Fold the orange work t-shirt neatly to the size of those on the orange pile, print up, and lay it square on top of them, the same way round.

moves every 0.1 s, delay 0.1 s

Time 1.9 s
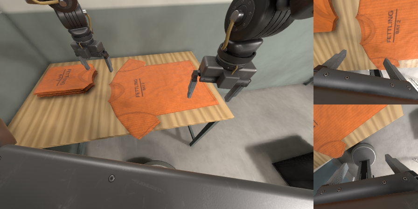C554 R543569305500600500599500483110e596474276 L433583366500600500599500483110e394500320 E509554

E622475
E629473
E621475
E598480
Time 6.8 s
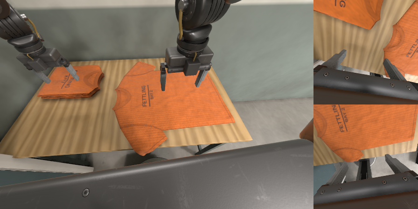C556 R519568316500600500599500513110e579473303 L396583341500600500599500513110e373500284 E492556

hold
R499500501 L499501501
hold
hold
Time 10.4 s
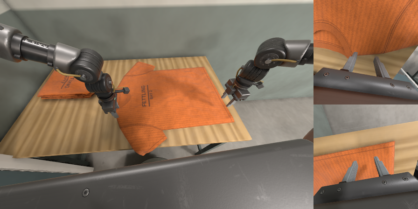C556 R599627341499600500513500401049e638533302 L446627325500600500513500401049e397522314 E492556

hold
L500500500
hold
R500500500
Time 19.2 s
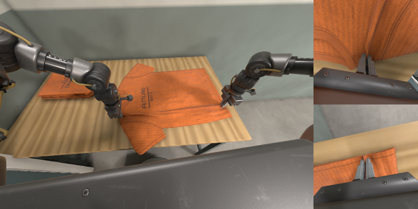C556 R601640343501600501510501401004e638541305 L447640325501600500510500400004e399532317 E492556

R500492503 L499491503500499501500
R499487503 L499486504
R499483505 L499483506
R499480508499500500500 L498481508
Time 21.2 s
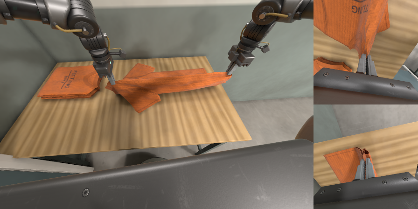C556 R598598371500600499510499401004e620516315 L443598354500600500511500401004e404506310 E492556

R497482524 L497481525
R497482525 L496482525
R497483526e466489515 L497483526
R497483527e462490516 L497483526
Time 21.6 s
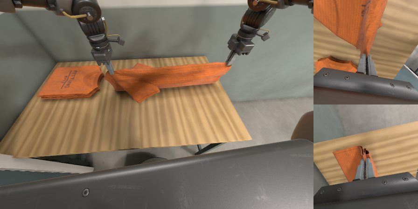C556 R597590381500600499510499401004e610512321 L442590364500600500511500401004e411504311 E492556

R497484526e462495517 L496485525
R498487524e463501517 L496487524
R499490521e464508517 L498490520
R499491517501499499500e467516518 L498491517
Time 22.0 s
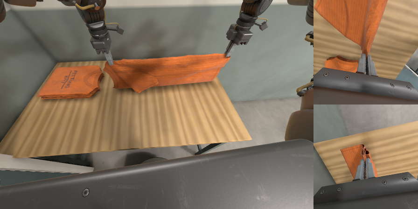C556 R596584392500600499510499401004e595510328 L441584375500600500511500401004e421504313 E492556

R498495510e476516514 L498494513
R499497505 L498495509
L500497504
hold
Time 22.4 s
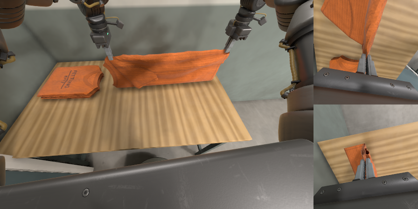C556 R596582396501600500511500401004e584515333 L441582380500600500511500401004e429506315 E492556

R500500499
L499500500
hold
hold
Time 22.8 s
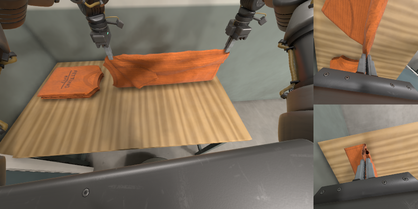C556 R596582396501600500511500401004e584515334 L441582380500600500511500401004e429507315 E492556

hold
hold
hold
hold
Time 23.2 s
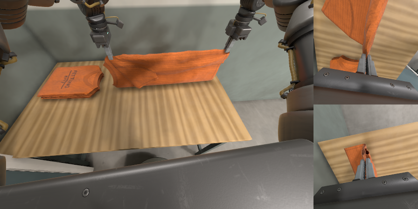C556 R596582396501600500511500401004e584516334 L441582380500600500511500401004e429507315 E492556

hold
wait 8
R500501497 L500501497
R501502494 L500502495
R502503491501501500500 L501504492501500500500
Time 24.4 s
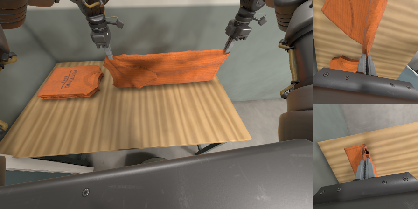C556 R596583396501600500511500401004e585515333 L441582379500600500511500401004e429506315 E492556

R502504489502501501500 L501504490502500500500
R502505487502500501500e535490482 L501505487502500500500
R502506485502500501500e534490480 L501506485502500500500
R502508483503500501500e535494480 L501509484503500500500
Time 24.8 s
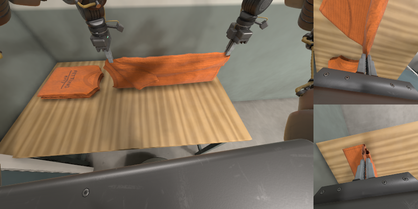C556 R596585392500600502510502401004e597512328 L441584376500600502511502401004e422505313 E492556

R501510482503501501500 L502511482503501500500
R502511480503501501500 L502512480503501500500
R503513478 L502513479503500500500
R503513477502500500500 L502514479502500500500e482499495
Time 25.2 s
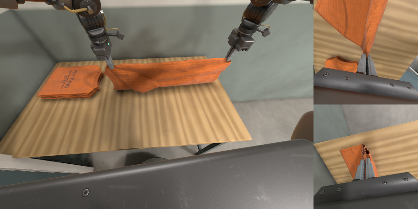C556 R597589383499600507509507401004e614512318 L442589367499600507510507401004e409504310 E492556

R502514478503500500500 L502515479502500500500
R502515479 L502515479
R502516479502500501500 L502515479502500500500
R502516479 L502516480
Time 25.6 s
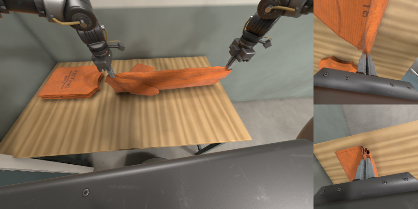C556 R598596374499599510509510401004e624516311 L443596359500600510510510401004e403505309 E492556

R502517479502500500500 L501516480502500501500
R502516479502500500500 L502516480502500501500
R502517479502500500500 L502516480502501500500
R502516479502500500500 L502517480502501500500
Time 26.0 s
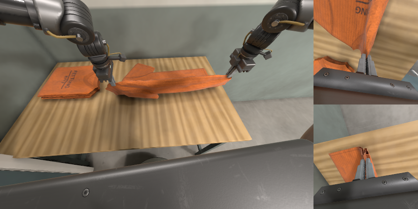C556 R599602366499599513509513401004e631520307 L444602351499599513510513401004e400507309 E492556

R502517479502500500500 L501517481502500500500
R502517479 L501517480502500500500
R502517479502500500500 L502516480e499505501
R502516479502500501500 L502516480502500501500
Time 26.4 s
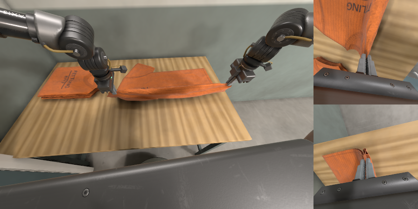C556 R600609358499599516509516402004e637525301 L444609343499599516509516402004e396511309 E492556

R502516480503500501500 L502515481503500501500
R502516480 L502516480503500500500
R502516479503501500500 L502517481502500500500
R502516479503501500500e513521484 L501517481502500500500
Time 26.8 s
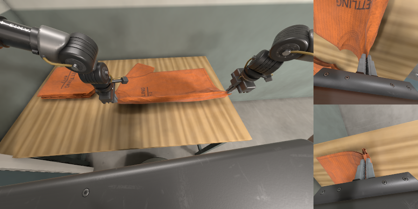C556 R600616349498598519508519402004e642531295 L445615335498598519509519402004e396513310 E492556

R502517479503500500500 L501517481503501501500
R503517480503500500500 L502517480503501501500
R502516480503500500500 L502516481503500500500
R502516479503500501500 L502516481503500500500
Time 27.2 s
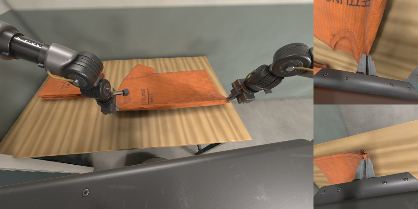C556 R601623341498597524508524403004e647539288 L446623327498597523508523403004e399518313 E492556

R501516479 L501516481503500500500
R502515480502500500500e508516484 L501515481502500501500
R502514482 L502514482
R502512483 L502513484
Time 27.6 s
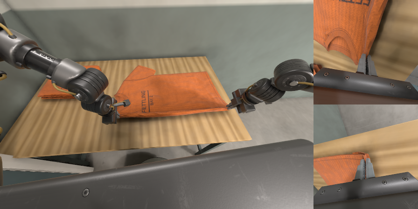C556 R602630332498596527508527404004e651545281 L447630319498596527508527404004e403524317 E492556

R501510485 L501510486e512508506
R501509487 L500509488e511507505
R501507489 L500507489e509506504
R501506492 L500506492e508506503
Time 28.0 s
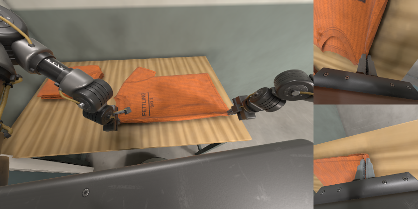C556 R602634326498596527508527404004e653548276 L447634313498596527508527404004e408528319 E492556

R500504494 L501504494
hold
hold
R500500500
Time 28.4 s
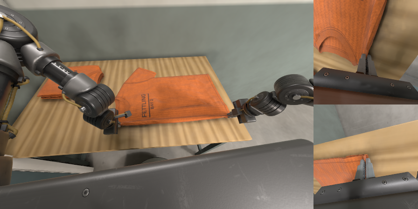C556 R602636323498596527508527404004e653549274 L447636311498596527508527404004e411530320 E492556

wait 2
R500500500500500500540 L500500499500500500540
R500500499500500500540 L499500499500500500540
R500500499500500500539 L499500500500500500540
L500500500500500500529
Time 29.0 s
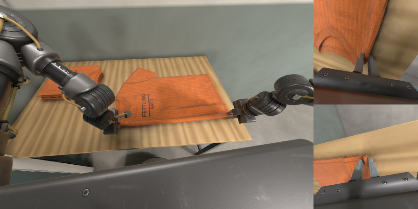C556 R602636323498596527508527404025e653549274 L447636311498596527508527404021e411530320 E492556

hold
hold
R500499499 L500500499
R500498496499500500500 L500500496
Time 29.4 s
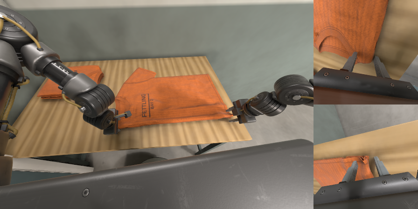C556 R602636323498596527508527404049e653549274 L447636311498596527508527404050e411530320 E492556

R501497493498500500500 L500499493498501499500
R501496491496500499500 L501497491497501499500
R501493493496500499500 L501493493496500499500
R500489497497500500500 L500489497497500500500
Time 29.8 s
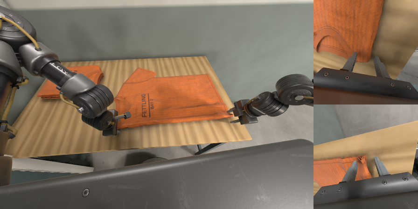C556 R603635321498597524508524403049e653549274 L447635308499597524507524403050e410529320 E492556

R500485499497500500500 L500485499497500500500
R500480499496500500500 L500480499497500500500
R499477500496500499500 L500478500496500500500
R499478503495500499500 L499479502495500499500
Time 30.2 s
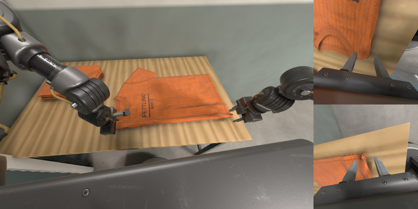C556 R603629320498598519508520402049e653547274 L448629307499598520508520402050e408523318 E492556

R499481511495500499500 L499482509495500499500
R498485522495500500500 L498485520495500500500
R497489532495500500500 L498488530496500500500
R496491540495500500500 L497490538496500499500e486494492
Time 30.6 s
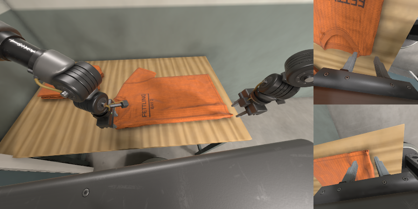C556 R603621324499599513508513401049e651542281 L447621311499599513508513401050e401515313 E492556

R496493543496500499500e480479536 L496493541496500499500e491497495
R496495542497500499500e478481534 L495495542496500500500e497500499
R496497540497500499500 L496497539497500500500e502503502
R496499537 L497499537498500500500e505504504
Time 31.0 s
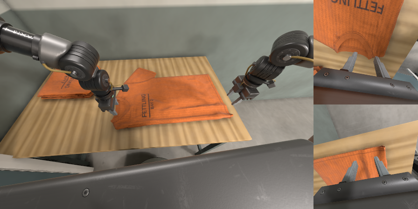C556 R601618341499600506508506401049e643535295 L446618327500600507508507401050e397514311 E492556

R497501536499500500500 L497501535e507505505
R497503536 L497502534499499500500
R496504536499500500500 L497504534499499500500
R495505536 L496505535
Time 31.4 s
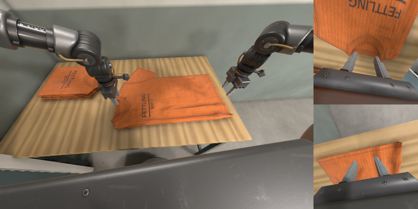C556 R600618356500600504508504400049e634532307 L445618342500600504508504400050e400516313 E492556

R495506536499499500500 L496507535499500500500
R495508535 L496508535
R495509535 L496509534499500500500e514519510
R495511534500500499500 L496511533
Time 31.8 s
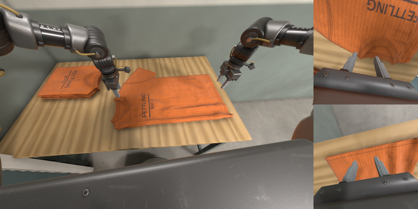C556 R598621372499600502509502400049e623533318 L443621357500600502508502400050e405521317 E492556

R495511531499500499500 L497512530500499500500
R496510527 L497510526500499500500
R497508520 L498508519e513517507
R498507514500500500500 L499506514500500500500e509515505
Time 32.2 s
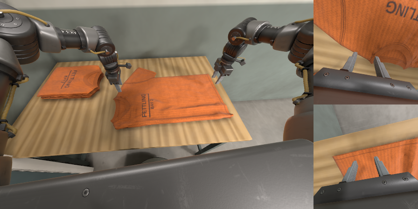C556 R596625385500600500509500400049e611536328 L442625370500600501509501400050e413529320 E492556

R499504509 L499505509e506510503
R499502504 Le502505501
hold
hold
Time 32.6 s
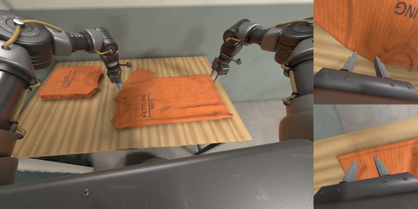C556 R595628389500600500509500400049e605539331 L442628374500600500509500400050e416534322 E492556

hold
hold
R500500499 L500500499 B501500500
R501500497 L500500497 B503500500
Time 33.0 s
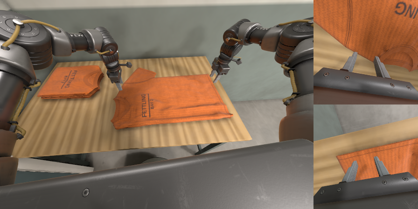C556 R595628389500600500509500400049e605539331 L442628374500600501509501400050e415534322 E492556

R501500495 L501500495 B505500500
R501500493 L501500493 B507500500
R501500491 L501500491 B508500500
R502500489 L501500490 B510500501
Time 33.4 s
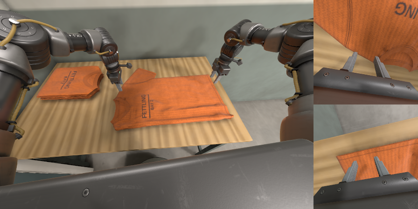C556 R596628387500600500509500400049e609538330 L442628372500600501509501400050e413533322 E492556

R502500488 L501500488 B512500501
R500500487 L501500486 B513500501
R502500486 L502500486 B514500500
R502499485 L503500485 B515500500
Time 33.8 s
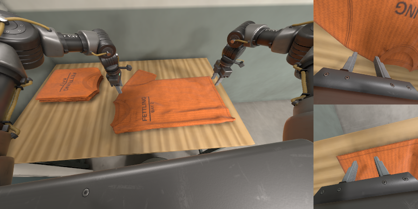C556 R596628382500600500509500400049e613538327 L442628367500600501509501400050e410532321 E492556

R503499484 L503499484 B515500500
R502500483 L502500484 B515500500
R502500483 L502500483 B516500500
R502500483 L502500483 B516500500
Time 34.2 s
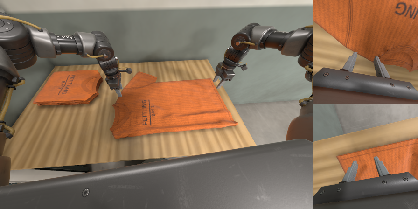C556 R597628376500600501509501400049e619537322 L444628361500600501509501400050e406531319 E492556

R502500484 L502500484e494495497 B515500501
R502500485 L502500485 B515500500
R503499486 L502499485 B514500500
R502500487 L502500487 B513500500
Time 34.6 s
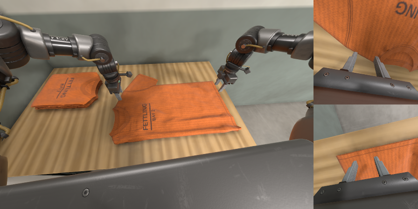C556 R598628369500600500509500400049e624537318 L444628354500600501509501400050e403530318 E492556

R501500488 L501500488 B511500500
R501500489 L501500489 B510500500
R501500491e505497495 L501499491 B508500500
R501500493 L501499493 B507500500
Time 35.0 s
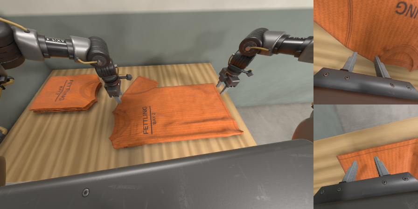C556 R599628364500600500509500400049e628537315 L445628349500600501509501400050e400530317 E492556

R501499495 L501500495 B505500500
L500501497
R500499498
hold
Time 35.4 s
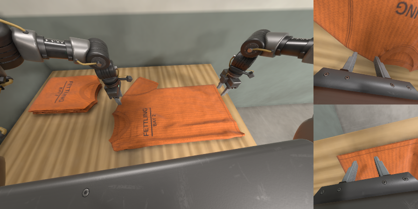C556 R599628362500600500509500400049e629537313 L445628347500600501509501400050e400530317 E492556

hold
hold
L500500501
hold
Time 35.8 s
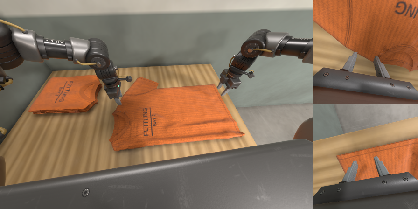C556 R599628362500600500509500400049e629537313 L445628347500600501509501400050e400530317 E492556

R500500500
hold
hold
R500504501 L500504501
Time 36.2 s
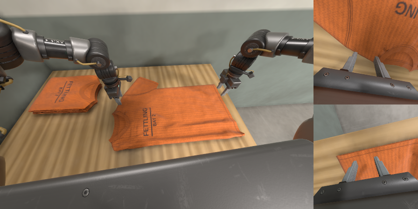C556 R599628362500600500509500400049e629537314 L445628347500600501509501400050e400530317 E492556

R500508502 L500508502
R500512503 L500513503
R499514504 L501515503
R499515504 L501516503
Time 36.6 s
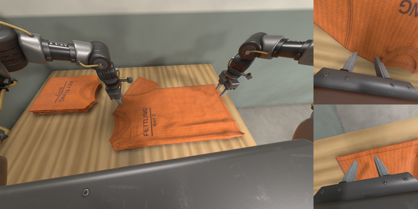C556 R599633363500600500509500400049e628539315 L445633348500600500509500400050e401533318 E492556

R500515504 L501514504500500500500
R500513503 L500513503
R500510503 L500510502
R500505501 L500506501
